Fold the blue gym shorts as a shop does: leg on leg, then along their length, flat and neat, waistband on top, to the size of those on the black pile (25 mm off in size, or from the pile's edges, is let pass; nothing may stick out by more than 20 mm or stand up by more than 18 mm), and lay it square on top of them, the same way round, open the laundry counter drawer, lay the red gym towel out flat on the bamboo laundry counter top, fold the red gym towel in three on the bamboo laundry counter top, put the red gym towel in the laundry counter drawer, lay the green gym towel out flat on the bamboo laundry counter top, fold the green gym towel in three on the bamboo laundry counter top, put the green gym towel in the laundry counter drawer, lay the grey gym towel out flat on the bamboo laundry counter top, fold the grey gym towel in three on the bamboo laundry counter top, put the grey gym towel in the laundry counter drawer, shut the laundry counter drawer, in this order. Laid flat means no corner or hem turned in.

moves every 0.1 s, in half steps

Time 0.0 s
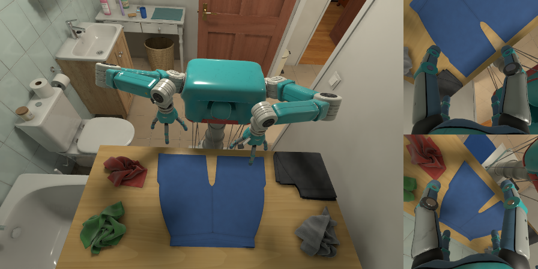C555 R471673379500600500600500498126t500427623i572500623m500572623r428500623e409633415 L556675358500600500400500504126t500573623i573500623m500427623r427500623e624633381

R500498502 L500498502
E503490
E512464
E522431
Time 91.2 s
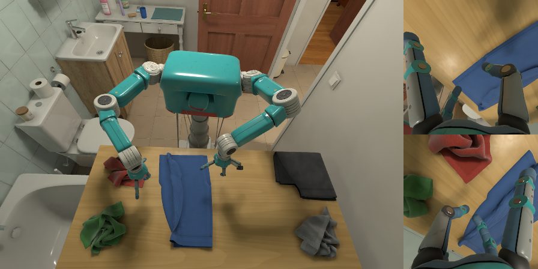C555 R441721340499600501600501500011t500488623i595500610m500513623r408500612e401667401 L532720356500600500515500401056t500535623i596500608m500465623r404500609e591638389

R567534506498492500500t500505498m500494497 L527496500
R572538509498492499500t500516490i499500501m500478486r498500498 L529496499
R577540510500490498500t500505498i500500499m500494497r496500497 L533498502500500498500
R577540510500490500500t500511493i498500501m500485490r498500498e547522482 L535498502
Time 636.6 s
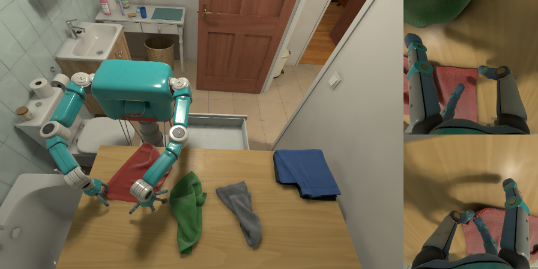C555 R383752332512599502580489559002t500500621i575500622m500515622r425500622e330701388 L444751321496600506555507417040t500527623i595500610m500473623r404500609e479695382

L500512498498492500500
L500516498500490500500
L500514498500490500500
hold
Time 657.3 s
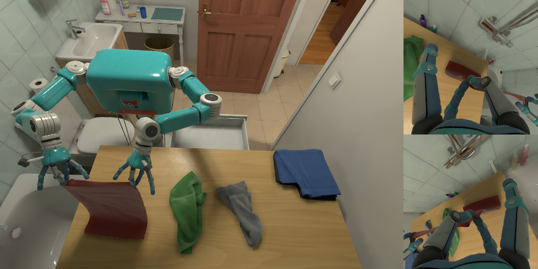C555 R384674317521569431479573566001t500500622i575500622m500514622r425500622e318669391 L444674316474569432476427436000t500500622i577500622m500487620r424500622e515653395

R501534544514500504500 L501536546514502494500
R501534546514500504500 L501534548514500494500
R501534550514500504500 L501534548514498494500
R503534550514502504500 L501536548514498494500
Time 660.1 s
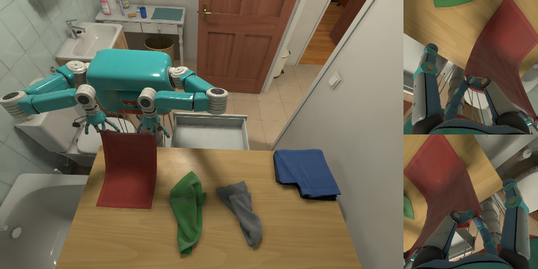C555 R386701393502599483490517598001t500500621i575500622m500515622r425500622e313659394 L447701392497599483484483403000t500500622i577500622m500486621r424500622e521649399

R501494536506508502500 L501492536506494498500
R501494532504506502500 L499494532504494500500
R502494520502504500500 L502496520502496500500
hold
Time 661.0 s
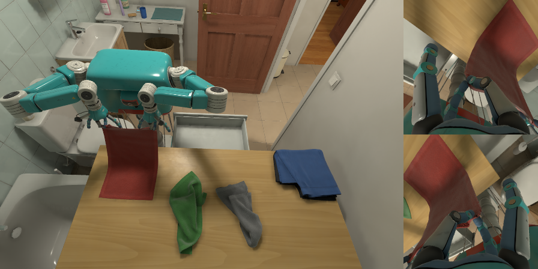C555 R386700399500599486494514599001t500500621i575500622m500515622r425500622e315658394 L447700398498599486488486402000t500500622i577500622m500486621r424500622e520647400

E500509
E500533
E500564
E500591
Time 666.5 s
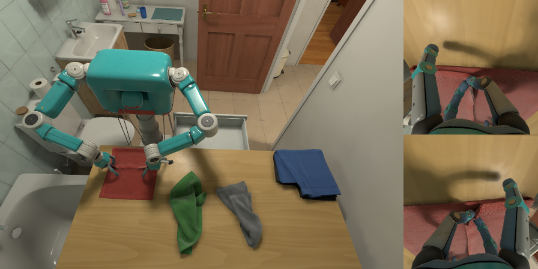C555 R383753371513599512571483568001t500500621i575500622m500514622r425500622e311693397 L444753369488598513568518428000t500499621i576500622m500487621r424500622e515683392

Rt500501496i510500495m500486492r491500496 Lt500500496i510500495m500511494r490500495
Rt500484501i512500494m500501499r484500491 Lt500517501i516500490m500497500r485500491
Rt500479502i514500491m500508501r485500491 Lt500522502i515500490m500491502r486500491
Rt500479502i510500493m500510502r487500490 Lt500521502i511500492m500488503r490500493
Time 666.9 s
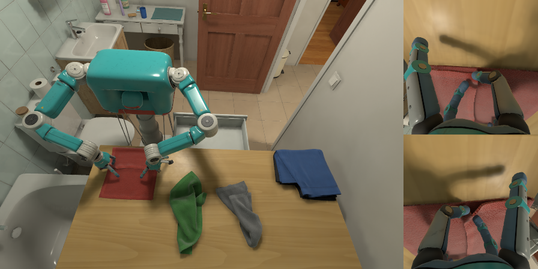C555 R383753371513599512571483568019t500485622i589500615m500516622r410500614e311693397 L444753369488598513568518428019t500516622i590500613m500484621r411500614e515683392

Rt500488501 Lt500511502i507500495m500492503r491500493
Rt500496501i505500496m500504501 Lt500503500i504500497
Rt500501500m500501500 Li503500498
Lt500499500
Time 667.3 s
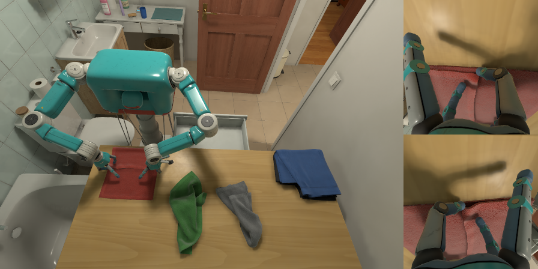C555 R383753371513599512571483568031t500478623i593500612m500522623r404500608e311693397 L444753369488598513568518428031t500522623i596500609m500478623r404500609e515683392

Rt500501500i503500497
Ri503500497
Ri503500497
Ri502500498
hold
hold
Ri502500498
Ri504500496
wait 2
R496476498t500495500m500505500 L502478498t500505500m500495500
R494458494 L504460494
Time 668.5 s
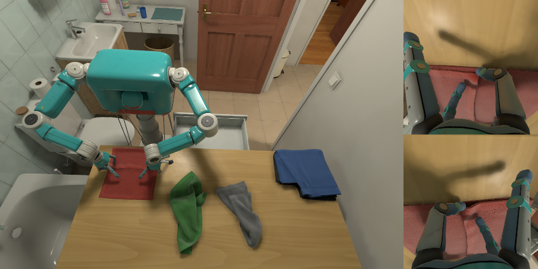C555 R383751371513599512571483568032t500477623i592500612m500522623r404500608e310693396 L444751369488598513568518429032t500523623i596500608m500477623r404500609e515682392

R494458488 L504458488
R496470480500500502500 L502470480498500498500
R495480464498500504500 L503480466496500496500
R495486450496500504500 L501484452496500496500
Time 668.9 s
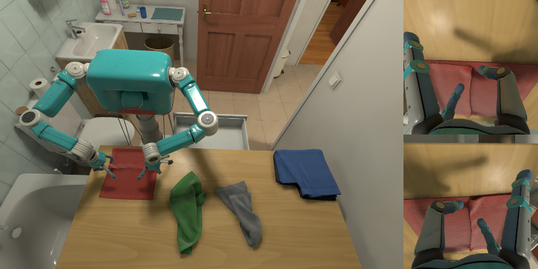C555 R382745366511599511572484568040t500473623i592500612m500527623r404500608e312689395 L444745364489599511568516428040t500527623i596500608m500473623r404500609e514679391

R495488438494500506500e530482485 L501488438494500494500
R496490430494500506500e538482483 L502492428494500494500
R496494430496500506500e542490485 L500494428494500496500
R496498434496500504500e540490487 L500498432496500496500
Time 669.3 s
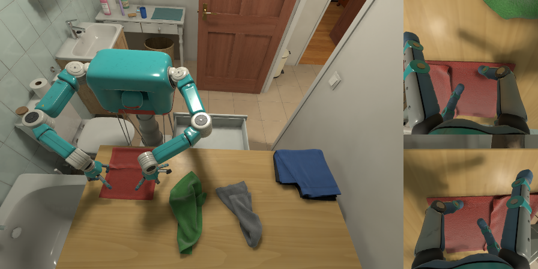C555 R381743351507599508572489569040t500473623i592500612m500527623r404500608e319685392 L445743349493599508568511428040t500527623i596500608m500473623r404500609e506678388

R497504438e544496487 L499502438
R497508442 L499508442
R497514448 L499514448498500500500
R497516452 L499518452
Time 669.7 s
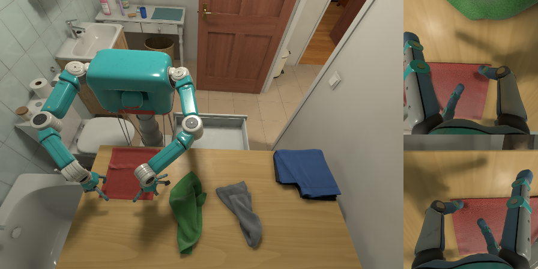C555 R380746337507600507572490569040t500473623i592500612m500527623r404500608e330685389 L444746335494600507568509428040t500527623i596500608m500473623r404500609e495680386

R499518458 L499518458
R499518464 L499516466
R498510480 L500508480
L500500494
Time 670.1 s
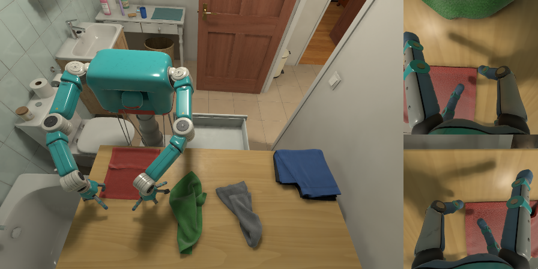C555 R380750330507600507572491569040t500473623i592500612m500527623r404500608e340687389 L444750328494600507568509428040t500527623i596500608m500473623r404500609e486683385

hold
hold
R502504502 L500504502
R502510502500502502500 L500510502
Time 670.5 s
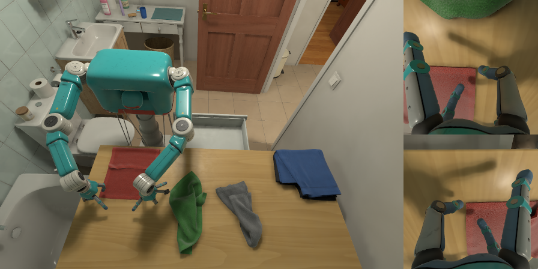C555 R380750330507600506572491569040t500473623i592500612m500527623r404500608e340687389 L444750328494600507568509428040t500527623i596500608m500473623r404500609e486683385

R504514502 L498514504
R504516502 L498516504498500500500
R504514502 L498514502
R504512502 L498510502
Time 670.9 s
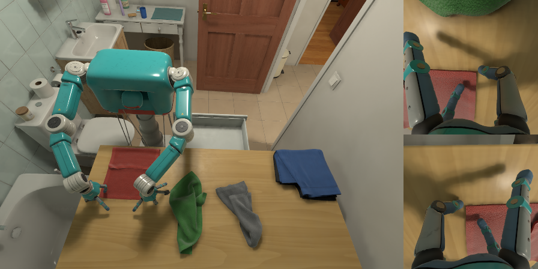C555 R381754330506600506573491568040t500473623i592500612m500527623r404500608e342689389 L444754328494600506568509428040t500527623i596500608m500473623r404500609e485685385

L498506502
hold
R500496502
hold
hold
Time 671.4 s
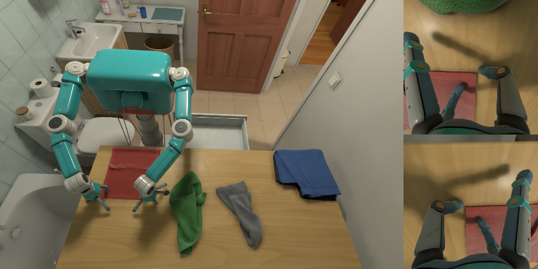C555 R381755330506600506573491568040t500473623i592500612m500527623r404500608e343690389 L443755328494600506568509428040t500527623i596500608m500473623r404500609e485686385

R500500502 L500498502
R500502502 L500502502
R500504502 L500504502
R502504502 L500504502
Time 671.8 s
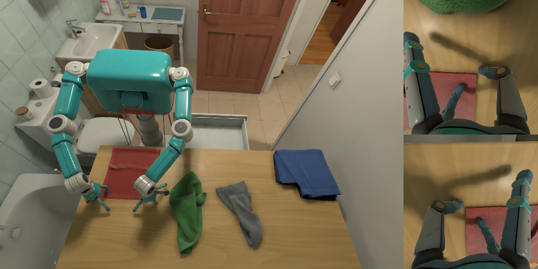C555 R381755329506600506573492568040t500474623i592500612m500527623r404500608e343690389 L443756328494600506568508428040t500527623i596500608m500473623r404500609e485686385

R502504504 L500504502
L500506502
hold
R500506502m500500501
hold
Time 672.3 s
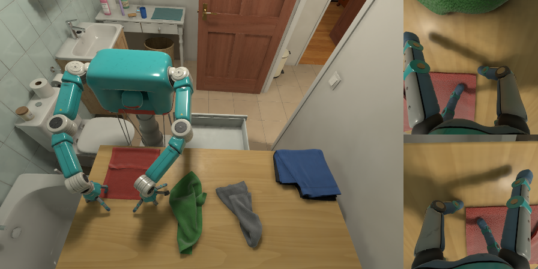C555 R381755330506600505573492568040t500474622i592500612m500527623r404500608e343690389 L444756328494600505569508428040t500526623i596500608m500473623r404500609e484687385

Rt500499501 L500504504m500501500
R502504504 Lt500502501m500501499
hold
Rt500499501
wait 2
Rt500504501m500494500 Lt500496501m500504501
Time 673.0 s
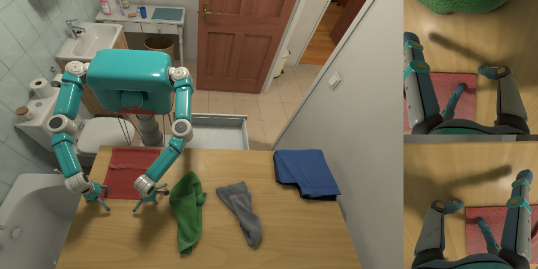C555 R381755330506600505573492568039t500474623i592500612m500526623r404500608e343690389 L444756328494600505568508427039t500526623i596500608m500473623r404500609e485687385

hold
Rt500505500 Lt500495500
Rt500506499m500493499 Lt500494500m500506500
R500504504t500506499m500493499 Lt500494499m500507499
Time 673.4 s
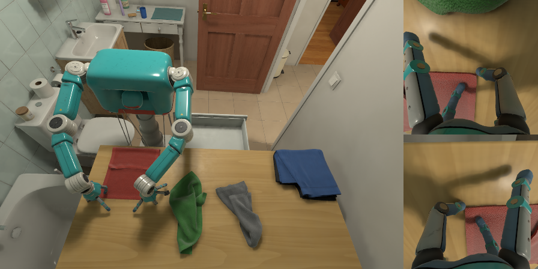C555 R381755330506600506573492568029t500479623i592500612m500522624r404500608e343690389 L444756328494600505568508428031t500521623i596500608m500476624r404500609e485687385

R500504502t500505500m500493499 Lt500495500m500507499
Rt500504500m500494499 L500504502t500495500m500507499
R498504502t500504500m500499499 Lt500496500m500502499
Rt500505500 Lt500495500
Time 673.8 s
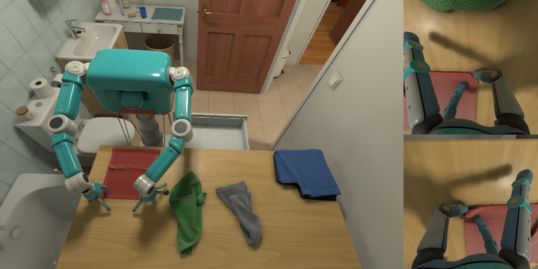C555 R381755330506600506573491568021t500485623i592500612m500519623r404500608e343690389 L443756328494600506568509428023t500515623i596500608m500479624r404500609e484687385

Lt500495500
R498506502t500504500 Lt500496500
Rt500504500m500500501 L502504502t500496500m500501500
Rt500504500 Lt500496500
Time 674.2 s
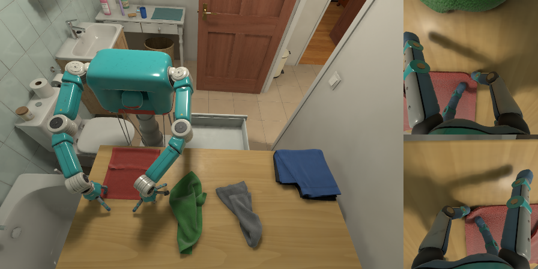C555 R381756330506600506573491568017t500490623i592500612m500520623r404500608e343690389 L443756328494600506568509428018t500510623i596500608m500478623r404500609e484687385

R498504502t500504500 Lt500496500
Rt500504500 L502506502t500496500
R498506502t500504500m500501500 Lt500496500
Rt500504500 Lt500496500
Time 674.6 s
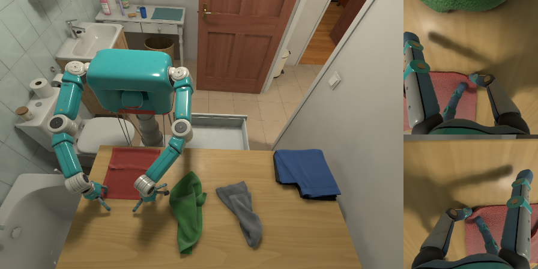C555 R381756330506600506573491568012t500494623i592500612m500520623r404500608e344690389 L443756328494600506568509428013t500505623i596500608m500478623r404500609e484687385

Rt500504500 L502504500t500496500
Rt500504500 Lt500496500
Rt500504500 Lm500501500
Lt500492495i499500501m500514495r501500501
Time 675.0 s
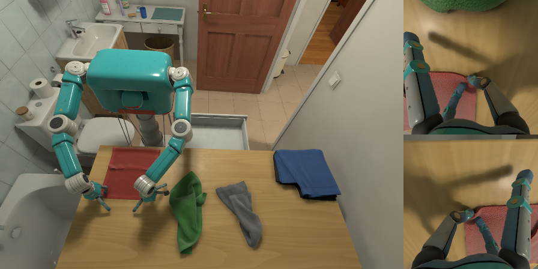C555 R381756330506600506573491568008t500499623i592500612m500520622r404500608e344690389 L443756328493600506568509428009t500501623i596500608m500478623r404500609e484687385

Rt500507495i503500498m500488495r501500501 L502506502t500485489i496500503m500525487r504500503
Rt500514489i501500500m500476488r503500503 Lt500481484i495500505m500532480r506500505
Rt500518484i497500502m500469481r505500504 Lt500484487i495500504m500528482
R496504500t500516487i494500504m500471482r505500504 Li495500504r505500504
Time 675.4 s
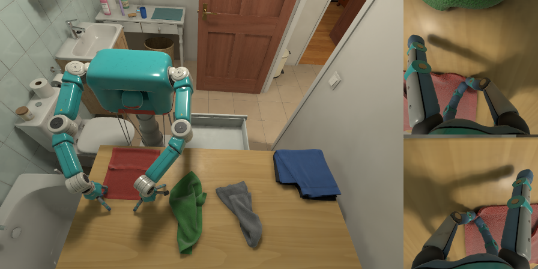C555 R382756330507600506573491568001t500503620i590500613m500517621r407500611e344690389 L443757328493600506568509428000t500496620i592500612m500483621r409500613e484687385

R496506500i494500504r505500504 Li495500504m500527483r505500504
Ri497500502r505500504 L506504500i495500504r506500504
Rr506500504 Li494500504r506500504
Ri501500499r506500504 L506506500r504500502
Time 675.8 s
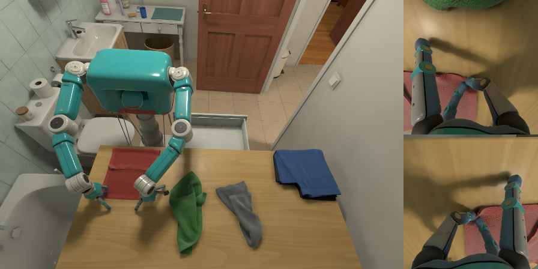C555 R382756330507600506573491568001t500503620i583500619m500517621r413500616e344690390 L443757328493600506568509428000t500496620i585500617m500483621r415500618e484687385

Rr506500504 Li497500502r504500502
Rr506500503 Li497500502r504500502
Rr506500503 Li497500502r505500503
Rr506500503 Li498500501r505500502
Rr505500503
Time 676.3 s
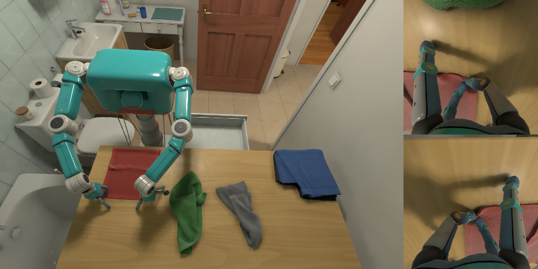C555 R382756330507600506573491568001t500503620i581500620m500517621r421500620e344690390 L443757328493600506568509428000t500496620i582500620m500483621r421500621e484687385

Lr502500501
Li499500500r502500501
R496506500 Li498500501
Rr501500500 Li498500501
Li497500501
hold
Li498500501
Li497500501
Li498500501
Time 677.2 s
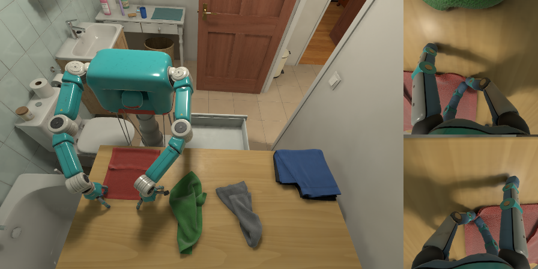C555 R382756330507600506573491568001t500503620i581500620m500517621r425500622e344690390 L443757328493600506568509428000t500496620i576500622m500483621r424500622e484687385

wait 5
R496500500 L504500500
R496494502 L504494502
R496486502 L504486502
R496480504 L504480504
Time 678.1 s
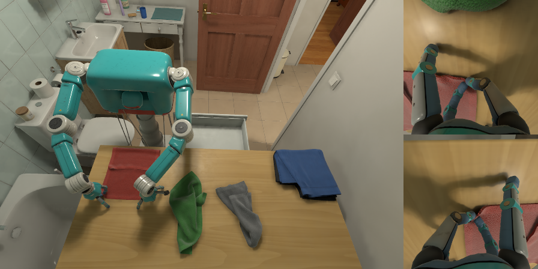C555 R381755330506600506573491568001t500503620i581500620m500517621r425500622e342690389 L443756328494600506569509428000t500496620i576500622m500483621r424500622e485686385

R500476504 L500476506
R500478504 L500478504
R500480504 L500480502
R500484504 L500482504
